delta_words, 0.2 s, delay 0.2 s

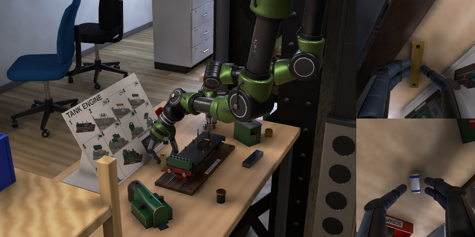R 113 865 1840, 0 100 0, 17 0 -99, 36, tips 0 -27 145, 12 26 147, -12 26 147. L -67 888 1558, -1 100 0, -100 -1 -7, 18, tips 0 18 146, 12 -17 147, -12 -17 147. Base. Camera 1756, -1 42 91, 100 2 0

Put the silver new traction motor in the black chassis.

R left 1 down 14 tipaway 0 close 1t500500500i500500500m500500500 L up 1 tipaway 0 close 16t500488495i500510496m500510496 B500500500
